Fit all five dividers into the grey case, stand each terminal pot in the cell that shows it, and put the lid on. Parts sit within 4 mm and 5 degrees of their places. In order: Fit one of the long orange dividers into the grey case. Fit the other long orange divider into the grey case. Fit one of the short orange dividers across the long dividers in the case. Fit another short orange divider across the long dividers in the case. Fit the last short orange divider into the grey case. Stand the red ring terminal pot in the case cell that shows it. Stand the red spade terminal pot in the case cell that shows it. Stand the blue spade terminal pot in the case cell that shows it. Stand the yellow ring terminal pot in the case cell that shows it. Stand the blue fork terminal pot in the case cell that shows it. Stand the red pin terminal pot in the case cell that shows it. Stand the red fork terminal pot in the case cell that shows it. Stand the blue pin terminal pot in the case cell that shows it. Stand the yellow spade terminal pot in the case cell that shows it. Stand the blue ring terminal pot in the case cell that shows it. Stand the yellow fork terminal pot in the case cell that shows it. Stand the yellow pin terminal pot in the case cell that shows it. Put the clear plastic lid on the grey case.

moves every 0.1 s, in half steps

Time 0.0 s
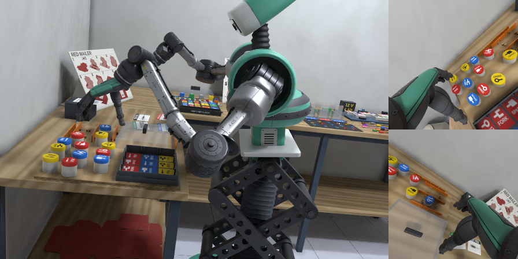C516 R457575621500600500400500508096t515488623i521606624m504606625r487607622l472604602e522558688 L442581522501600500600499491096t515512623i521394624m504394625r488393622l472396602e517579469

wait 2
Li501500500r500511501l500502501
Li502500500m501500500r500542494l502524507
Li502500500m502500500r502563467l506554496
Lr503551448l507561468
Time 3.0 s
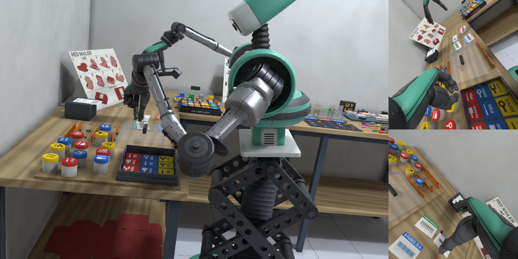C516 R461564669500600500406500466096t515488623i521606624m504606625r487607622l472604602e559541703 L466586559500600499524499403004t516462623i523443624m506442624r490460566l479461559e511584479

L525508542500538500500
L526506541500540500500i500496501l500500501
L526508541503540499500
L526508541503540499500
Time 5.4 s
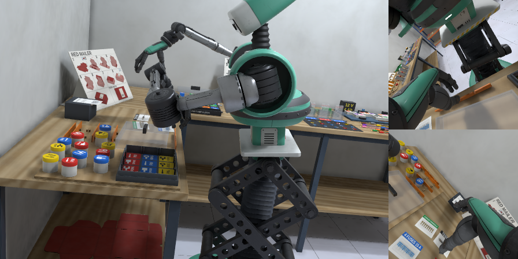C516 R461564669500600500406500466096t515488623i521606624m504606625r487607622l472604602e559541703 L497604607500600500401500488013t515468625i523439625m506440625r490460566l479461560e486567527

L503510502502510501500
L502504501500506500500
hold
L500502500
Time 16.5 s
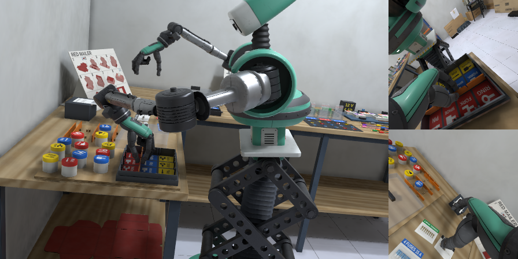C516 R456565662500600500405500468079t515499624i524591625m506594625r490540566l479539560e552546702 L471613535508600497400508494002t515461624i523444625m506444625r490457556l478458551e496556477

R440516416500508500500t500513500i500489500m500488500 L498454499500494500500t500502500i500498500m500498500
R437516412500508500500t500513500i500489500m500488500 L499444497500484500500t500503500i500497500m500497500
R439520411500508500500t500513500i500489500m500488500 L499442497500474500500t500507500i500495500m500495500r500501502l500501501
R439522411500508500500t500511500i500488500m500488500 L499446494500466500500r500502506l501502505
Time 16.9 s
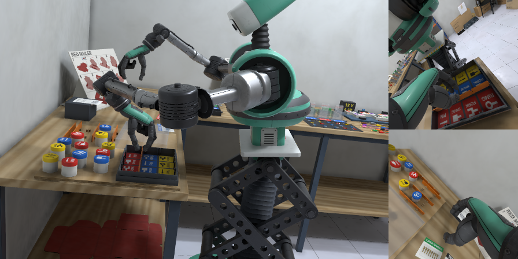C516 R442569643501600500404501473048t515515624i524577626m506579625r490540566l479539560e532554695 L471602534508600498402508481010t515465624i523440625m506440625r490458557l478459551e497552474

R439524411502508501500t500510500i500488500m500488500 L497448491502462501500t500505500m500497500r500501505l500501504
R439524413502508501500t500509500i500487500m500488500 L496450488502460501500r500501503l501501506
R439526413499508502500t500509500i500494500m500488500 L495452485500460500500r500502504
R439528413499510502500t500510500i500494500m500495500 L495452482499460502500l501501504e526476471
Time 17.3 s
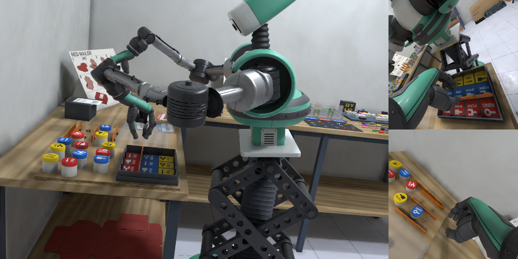C516 R429574625501600500402501479023t515526624i524564626m506564626r490540566l479539560e515559682 L470592532507600501412507454016t515469624i524438625m506438625r490460563l479461558e502549468

R439532413499510502500t500506500i500498500m500498500 L491454480499460502500r500501503l500500502e529474469
R441532414502508501500t501508498i499492498m500495498r500500498l500500499 L491454477500460500500r500500502
R440536416502508501500t500501500i500498500m500497500r500500499 L490458475500462500500
R440536416499508502500t500505499i500497499m500497499 L488458471499462502500r500499501
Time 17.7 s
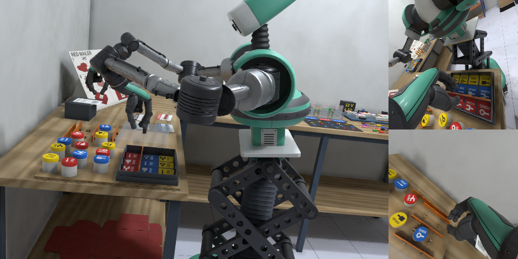C516 R416581607501600501401501485012t516533624i523559625m506560625r490540565l479540559e502560666 L467582527506600502428505431016t515469624i524438625m506438625r490460565l478461559e508545462

R441542417499508502500t501515496i499494498m500494498r500500498l500500498e461496420 L487462468499460502500
R442546420499508502500t500501500i500500499m500499500r500500501l500500501 L488464466500460500500
R444552424499508502500t499496501i500504501m500502501r500500501 L487466465502462501500
R446558425499508502500l500500501 L485468464499462502500
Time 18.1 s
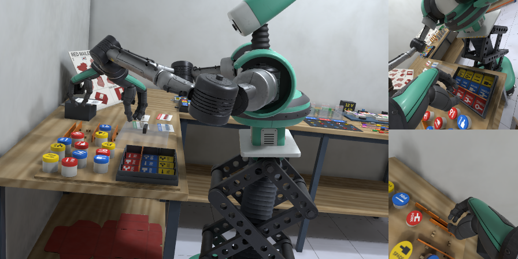C516 R405591590501600500400501491009t515535623i523559625m506560625r490540566l478539560e494559647 L464575520504600504451505413016t515469624i524438625m506438625r490460566l478461559e516542457

R451564435501508503500 L484470461499460502500
R461570449501508503500 L483472460499460502500
R476562468499506502500 L484474459500462500500
R488544485499504502500 L484476459500462500500
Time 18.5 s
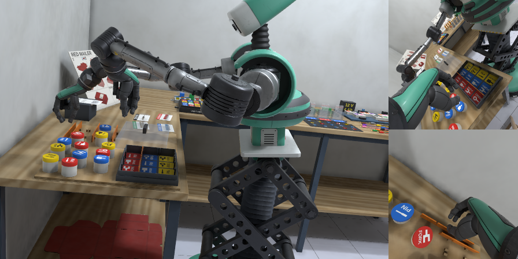C516 R398603580501600500400501496012t515533624i523561625m506561625r490540566l478540559e492559630 L460569512503600504478504403016t515469624i524438625m506438625r490460566l478461559e523540453

R494528498 L484478459499460502500
R499516502 L483480460497460501500
R499508502 L482482458497462501500
L480484457499462502500
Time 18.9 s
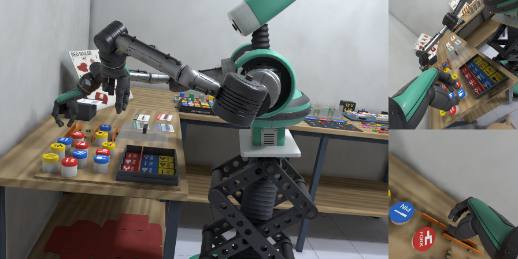C516 R397606580500600500400500496012t515533624i523561625m506561625r490540566l478540559e493561629 L456565503501600503506503400016t515469624i524438625m506438625r490460566l478461559e529539450

L481486455499460502500
L481486455498460499500
L481488455498462499500
L480490457497462501500
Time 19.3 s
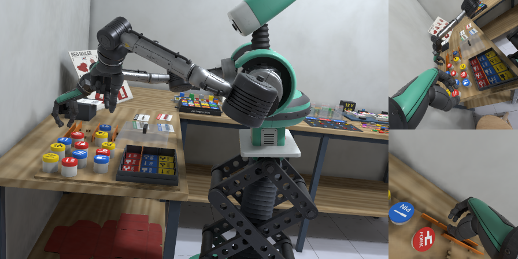C516 R397606580500600500400500496012t515533624i523561625m506561625r490540566l478540559e493561629 L452563493501600502534502406016t515469624i524438625m506438625r490460566l478461559e534539449

L480492457499460502500
L481494455499460502500
L480496454498460499500
L480496454498462499500
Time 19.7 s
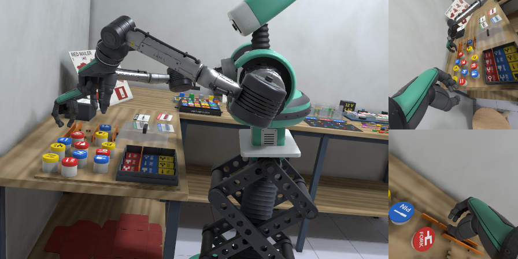C516 R397606580500600500400500496012t515533624i523561625m506561625r490540566l478540559e493561629 L448562484500600502560501420016t515469624i524438625m506438625r490460566l478461559e538538448

L481498455498462499500
L481500455497460501500
L480502457499462502500
L483506460499466502500
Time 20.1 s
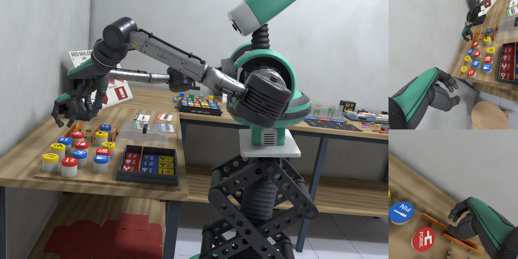C516 R397606580500600500400500496012t515533624i523561625m506561625r490540566l478540559e493561629 L444562474500600501579501439016t515469624i524438625m506438625r490460566l478461559e541538447

L486508470500474500500
L492508483498482499500
L495506492498490499500
L499504497500494500500
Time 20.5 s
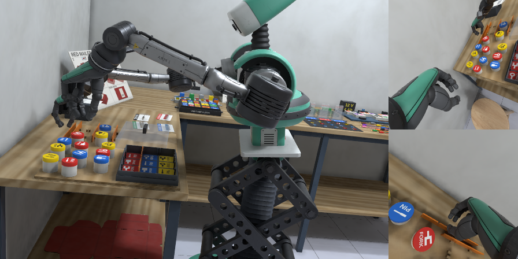C516 R397607580500600500400500496012t515533624i523561625m506561625r490540566l478540559e493561629 L442564471500600500586500449016t515469624i524438625m506438625r490460566l478461559e542538447

hold
hold
hold
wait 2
L507502514500506500500t500497500i500503500m500503500
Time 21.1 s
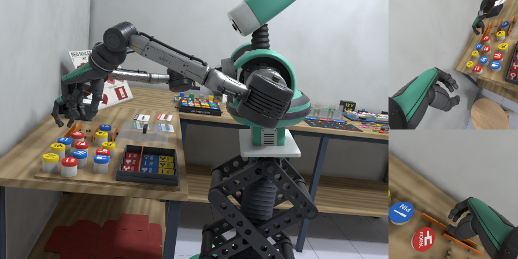C516 R397607580500600500400500496012t515533624i523561625m506561625r490540566l478540559e493561629 L442564471500600500586500450016t515469624i524438625m506438625r490460566l478461559e542538447

L517508530498514499500t500495500i500505500m500505500
L529514552498522499500t500495500i500505500
L538518567498530499500t500495500i500505500m500505500
L542522575498534499500t500495500i500505500m500505500
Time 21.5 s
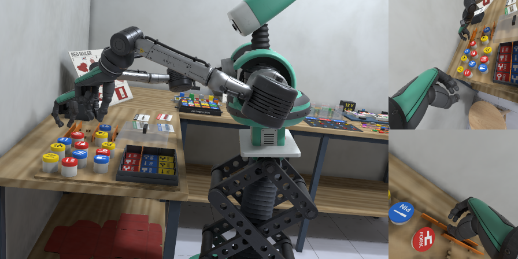C516 R397606580500600500400500496012t515533624i523561625m506561625r490540566l478540559e493561629 L448567482501600499576499435004t515463624i524444626m506444625r490460566l478461559e544538447

L543524577497536498500t500496500i500506500m500505500
L543528577497536498500t500495500m500505500
L544530576497536498500t500497499i500503499m500502499
L544534576498536499500t500492497i499505498m500504498r500500499l500500499
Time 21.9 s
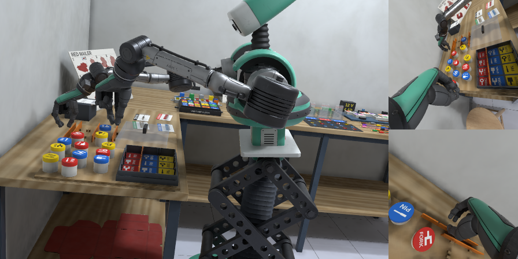C516 R397607580500600500400500496012t515533624i523561625m506561625r490540566l478540559e493561629 L458574498501600496557496418000t515459624i524449625m506449625r490460566l478461559e545538447

L542536575498536499500t501487495i498507497m500506497r500500497l501500497
L542542572498536499500t500495498i499503499m500502499
L538546570498536499500t500497500m500501500r500500497
L538552567498536499500t500497499r500500497l500500498
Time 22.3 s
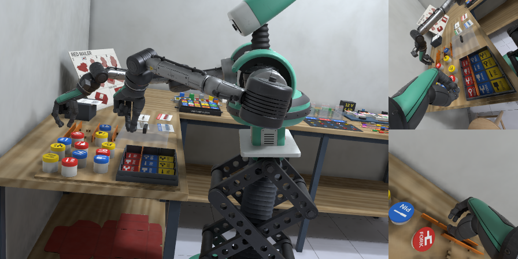C516 R397606580500600500400500496012t515533624i523561625m506561625r490540566l478540559e493561629 L466583513500600494533495406000t515458624i524449625m506449625r490460562l479461556e542539447

L534556562498534499500l500499498
L528560549498532499500r499499498
L521558535498528499500
L511544519497520501500r500499500
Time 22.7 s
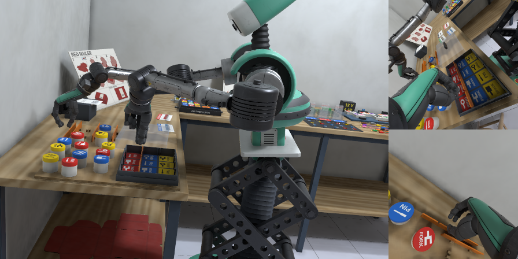C516 R397606580500600500400500496012t515533624i523561625m506561625r490540566l478540559e493561629 L472595522499600493512493401000t515458624i524449625m506449625r490459560l479460555e537541448

L505530508499512502500
L501516503500506500500
L502508501
L502502501500502500500
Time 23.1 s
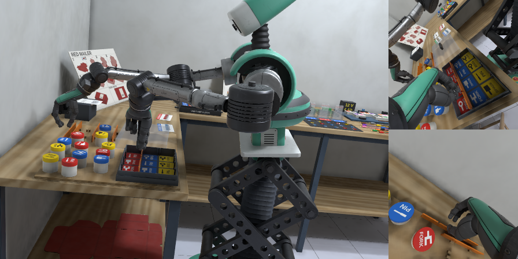C516 R397606580500600500400500496012t515533624i523561625m506561625r490540566l478540559e493561629 L472598523499600492507492401000t515458624i524450625m506449625r490459560l479460555e535542449

L500500500
hold
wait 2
L501510498
L502520497501498498500
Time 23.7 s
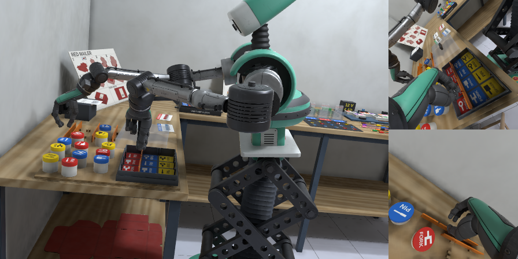C516 R397606580500600500400500496012t515533624i523561625m506561625r490540566l478540559e493561629 L472599523499600492507492401000t515458624i524450625m506449625r490459560l479460555e535543449

L502530494500498496500
L500532496
L501528498
L500520500
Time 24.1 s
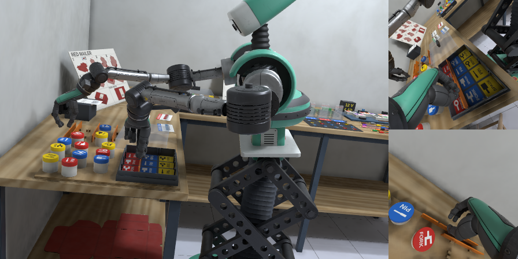C516 R397607580500600500400500496012t515533624i523561625m506561625r490540566l478540559e493561629 L472605522501600492507492401000t515458624i524450625m506449625r490459560l479460555e535544449

L500512500
hold
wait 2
L502500501
L500506500
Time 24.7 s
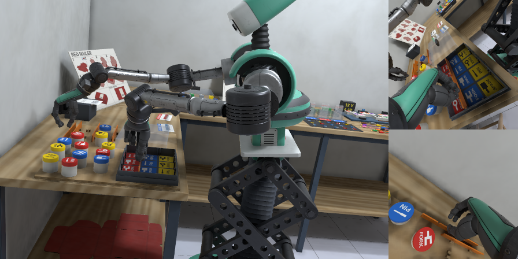C516 R397606580500600500400500496012t515533624i523561625m506561625r490540566l478540559e493561629 L472607522501600492508492401000t515458624i524450625m506449625r490459560l479460555e534544449

L500510500
L500512500
L500510500
L500510500
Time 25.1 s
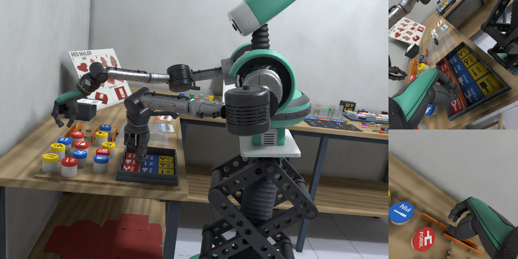C516 R397607580500600500400500496012t515533624i523561625m506561625r490540566l478540559e493561629 L472609522501600492508492401000t515458624i524450625m506449625r490459560l479460555e534544449

L502510501
L502512501
L500510500
L500510500
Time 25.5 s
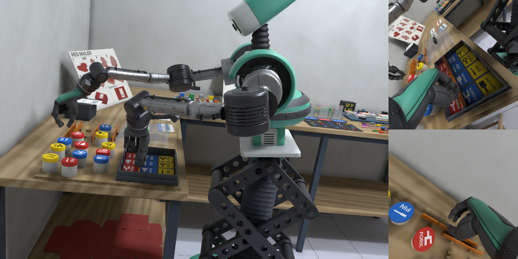C516 R397606580500600500400500496012t515533624i523561625m506561625r490540566l478540559e493561629 L472612522501600492508492401000t515458624i524450625m506449625r490459560l479460555e534545449

L500502500
L502498501t501492497i499504498m499504498
L500492500t501487496i498507498m499506497r499499499l500500499
L500488500t501489496i498506498m500505497r499500497l500499498
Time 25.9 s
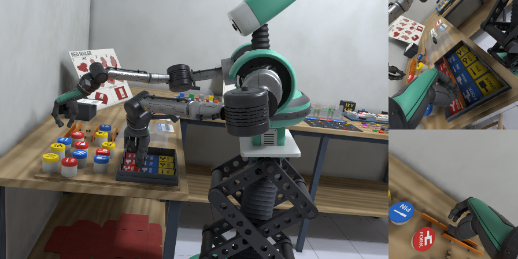C516 R397607580500600500400500496012t515533624i523561625m506561625r490540566l478540559e493561629 L472611522501600492508492401000t515457624i524450625m506450625r490459560l479460554e534545449

L500486500t500497499i499502499m500501499r500499497
L502486501m500501500r500499499
L500488500i500502499r500500501l501501501
L501488498
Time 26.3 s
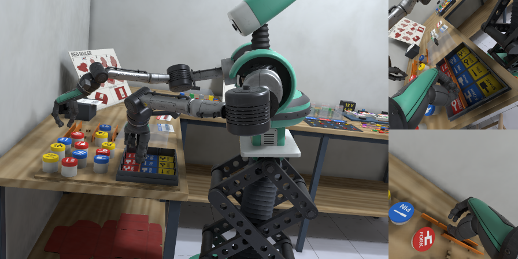C516 R397606580500600500400500496012t515533624i523561625m506561625r490540566l478540559e493561629 L472609522501600492507492401000t515458624i524449625m506449625r490458558l479459553e534544449

L501488498r500501502
L500486500m500501499l500500501
L500486500
L500488500
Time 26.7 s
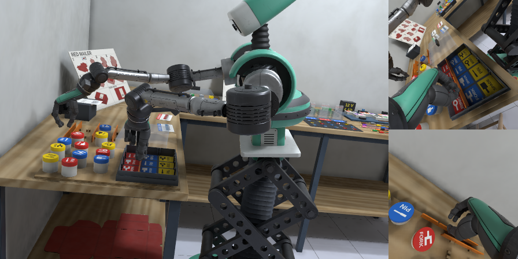C516 R397606580500600500400500496012t515533624i523561625m506561625r490540566l478540559e493561629 L472606522501600492507492401000t515457624i524449625m506449625r490459560l478460554e535544449

L500492500
hold
hold
Lm500502499
R501500498 L502498501
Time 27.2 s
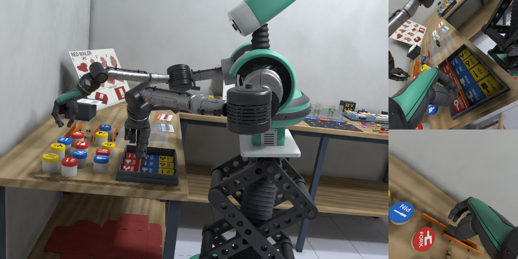C516 R397606580500600500400500496012t515533624i523561625m506561625r490540566l478540559e493561629 L472605522501600492508492401000t515457624i524449625m506449625r490459560l478460554e535544449

R504506498 L500482500500494500500
R505514496500502500500 L499462497502488501500
R504518498 L497434491502478501500
R503520499 L493414486503472499500
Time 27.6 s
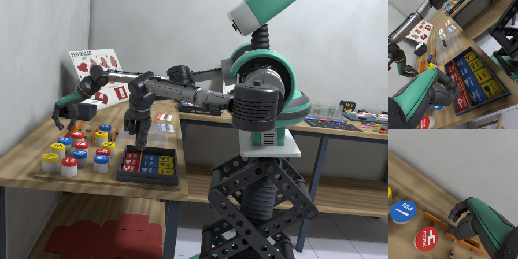C516 R398609579500600500400500497012t515533624i523561625m506561625r490540566l478540559e493562628 L472595521501600493519493402000t515457624i524449625m506449625r490459560l478460554e538542448

R502520501 L484404473503466499500
R500520500 L478406460503466499500
R500518500 L471412446502464501500
R500518500 L464420437503464502500
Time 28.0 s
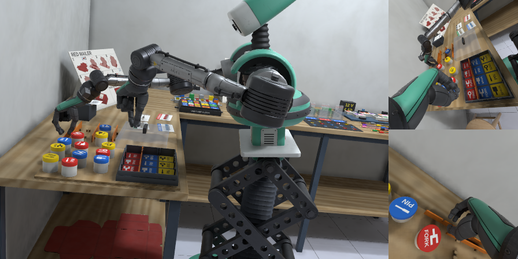C516 R398614579500600500400500497012t515533624i523561625m506561625r490540566l478540559e493563628 L466576512502600496543495410000t515457624i524449625m506449625r490459560l478460554e543538447

L460432429503464502500m499501500
L457442423502466501500
R500500500 L452454415502466501500
L449464413502466501500
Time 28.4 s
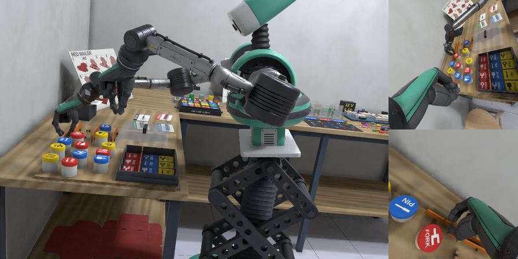C516 R398615579500600500400500497012t515533624i523561625m506561625r490540566l478540559e494564627 L457565495502600499565498424000t515457624i524449625m505449625r490459560l478460554e545537447

L448474410501464503500
L448482410501464503500m501502499
L452492415501468503500
L458500425501472503500
